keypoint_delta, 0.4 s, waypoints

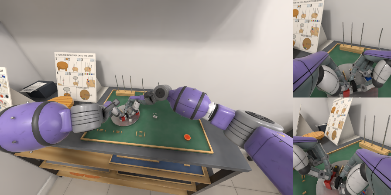R -100 390 347, -52 76 -39, -60 0 80, 5, tips 9 34 123, 15 63 125, 7 45 63, -10 43 56. L -130 372 326, 42 86 28, 55 1 -84, 0, tips 19 -41 123, 18 -51 124, 6 -45 63, -10 -43 56. Base. Head 0 39. Camera 426, 0 63 78, 100 0 0

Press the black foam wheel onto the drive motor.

R503501503510500487490500513t504487501i500510500m500501504r500499505 L500510502500501493495501501t497497499i500502499m500500501r500501501 B500500500 E500500
